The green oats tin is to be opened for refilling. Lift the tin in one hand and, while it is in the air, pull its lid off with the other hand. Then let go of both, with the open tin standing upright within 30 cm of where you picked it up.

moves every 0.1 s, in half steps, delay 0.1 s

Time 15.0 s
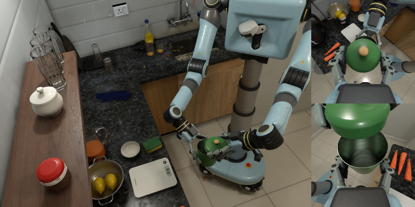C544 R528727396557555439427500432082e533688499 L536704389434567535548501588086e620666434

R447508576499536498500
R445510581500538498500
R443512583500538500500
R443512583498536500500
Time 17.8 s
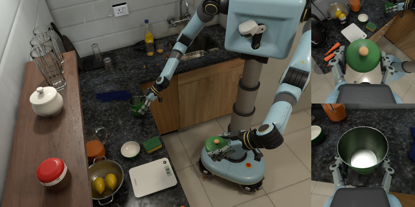C544 R439769517423555466460501592082e525695590 L536704389434567535547501588086e620666434

R487542521502510500500
R496532507
R501518502
R502508500
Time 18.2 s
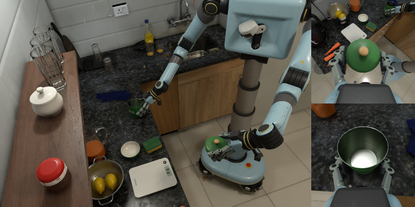C544 R437777520422555471466500594082e527699584 L536704389434567535548501588086e620666434

hold
R500500500
hold
hold
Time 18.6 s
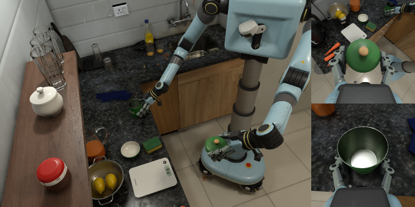C544 R437778521422555471466500594082e527699583 L536704389434567535548501588086e620666434

R502500500500500500521
hold
hold
hold
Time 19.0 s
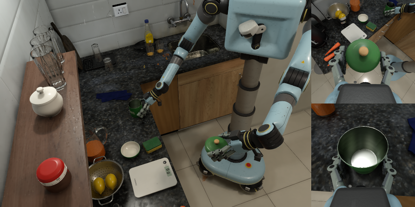C544 R437778521422555471466500594098e527699583 L536704389434567535548501588086e620666434

hold
hold
R503496503
R513492505
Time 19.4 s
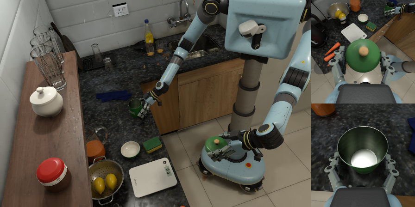C544 R437778521422555471466500594103e527699583 L536704389434567535548501588086e620666434

R526484510
R543474517
R556464514500498500500
R561458502500494498500
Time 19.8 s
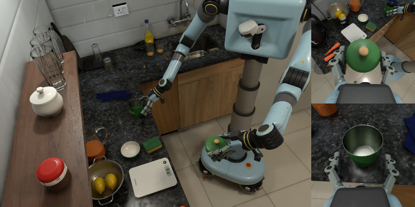C544 R444774523422555471466500594103e529697589 L536704389434567535548501588086e620666434

R557454479503486497496
R549452452503476495500
R542450430503468495492
R540448413504464493500
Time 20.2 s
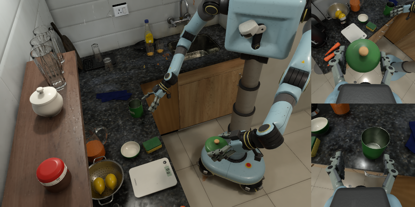C544 R456764517428558463454500589097e531693599 L536704389434567535548501588086e620666434

R539448407506462493496
R540448405506462493500
R539446407506460491496
R541446407506460491500
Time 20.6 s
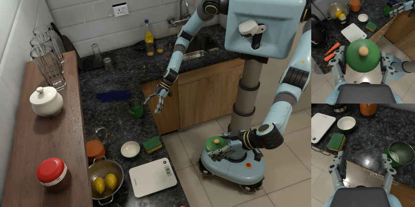C544 R464753497443564448432499574089e527692597 L536704389434567535548501588086e620666434

R543444408506460493495
R545444408508460494500
R546444410508460494496
R548444411508462494500
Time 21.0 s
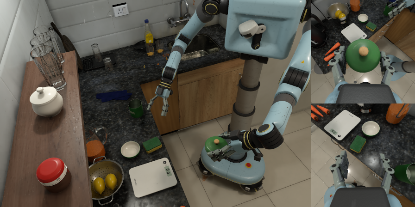C544 R475741476465571438413499549078e522696586 L536704389434567535548501588086e620666434

R548442411509462496496
R548442411509460496500
R550442413509460496496
R551444416509462498500
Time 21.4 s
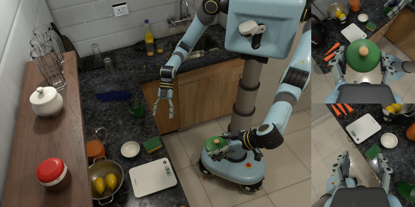C544 R484731460483575437403499526072e522701572 L536704389434567535547501588086e620666434

R551444418511462498496
R552442420511462498500
R552442420510462500496
R554442421510464500500
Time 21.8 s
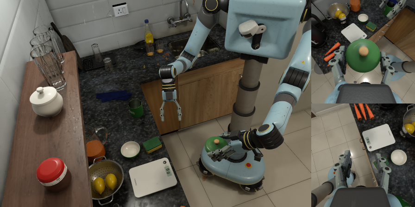C544 R494719442501580440400499498064e524704546 L536704389434567535547501588086e620666434

R554442422510464500495
R555440425510464502500
R555442425509464504496
R557442425509464504500
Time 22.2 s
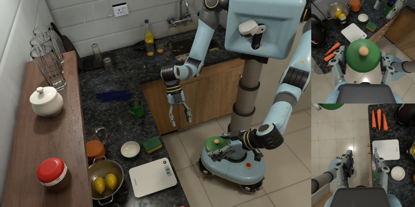C544 R506707425515585449404500471055e529699518 L536704389434567535547501588086e620666434

R557440427509464504496
R557440427509464504500
R557440427507464506496 L500498502
R558440430507464506500
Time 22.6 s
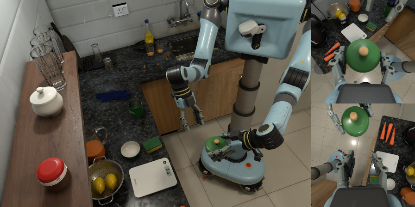C544 R520693407526589463418500443045e536681490 L536704389434567535547501588086e620666434

R555442435507468506496
R549448442505472505500
R538460456503478505500
R524474471501486504500
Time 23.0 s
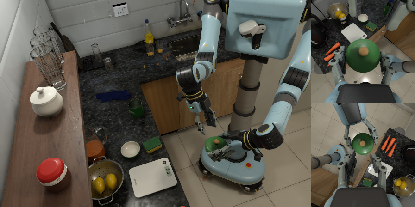C544 R529683395530592473431501427041e539666479 L536704389434567535547501588086e620666434

R512486486500492502500
R505494495
hold
hold
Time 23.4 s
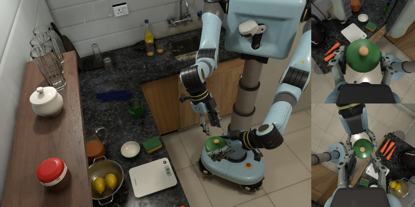C544 R532680392530592475435500424041e540659475 L536704389434567535548501588086e620666434

hold
hold
hold
R499500504
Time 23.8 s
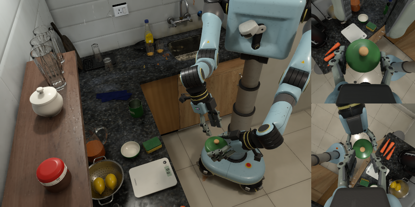C544 R532680392530592475435500424041e540659475 L536704389434567535548501588086e620666434

hold
hold
hold
R504512499
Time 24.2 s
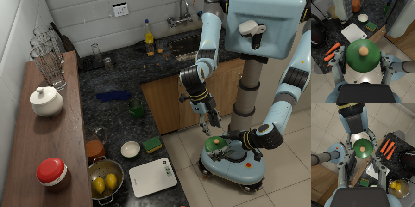C544 R531681392530592475435500424041e540660476 L536704389434567535548501588086e620666434

R509526496498500500500
R514544493
R517552490496500499500
R517552490
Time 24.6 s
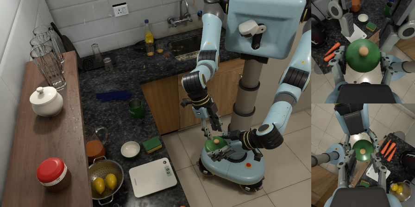C544 R534688391530592474435499424041e541662476 L536704389434567535548501588086e620666434

R514540491
R510526494
R507516498500500500460
R504508499
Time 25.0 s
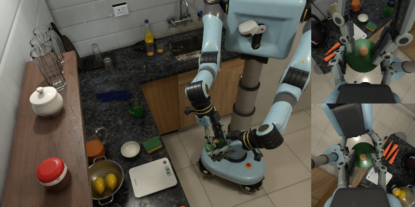C544 R536696389531591473435499424041e543665477 L536704389434567535548501588086e620666434

R502504499
hold
hold
R502498500498500500500
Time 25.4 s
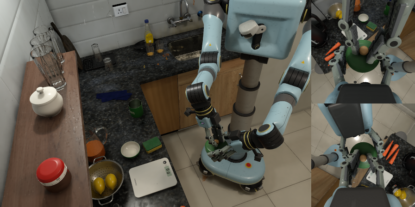C544 R536697389530591473435500424019e543665477 L536704389434567534547501588086e620666434

L499498504502500499500
hold
hold
L500500502502500500517
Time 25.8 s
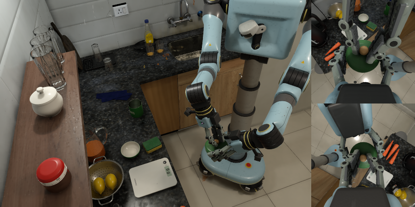C544 R536697389531591473435500424019e543665477 L536704389434567534547501588086e620666434

hold
hold
L501498502
R500498502
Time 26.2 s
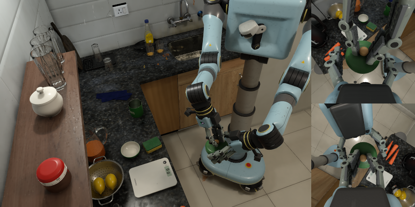C544 R536697389531591473435499424019e544665477 L536704389434566535547501588103e620666434

R491498510
R479500520
R460504536500502500500
R445508550500506500500
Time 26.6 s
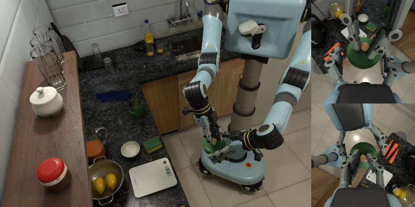C544 R534697391531591472435499424019e543667478 L536704389434566535547500588103e620666434

R435518564500514498500
R429530571502522499500
R431542574502530499500
R433550574502536500500
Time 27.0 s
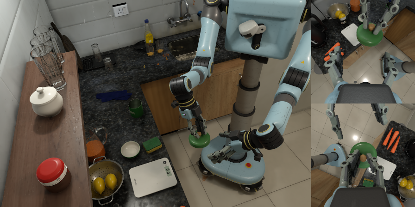C544 R518703407526591468424499435019e535681491 L536704389434566535547500588103e620666434

R435554573502538500500
R435554573500538500500
R433556572500538500500
R433556572502538499500
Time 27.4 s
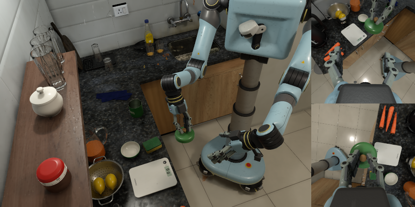C544 R503715423516591462409499459019e530694508 L536704389434566535547500588103e620666434

R434556570502538499500
R434556568500538500500
R434558568500538500500
R432558570502538500500
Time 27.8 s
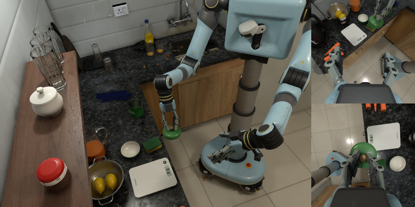C544 R491725436507591460401500483019e525699522 L536704389434566535547500588103e620666434

R432558568502538500500
R432558568500538500500
R432560568500538500500
R432560568500538500500
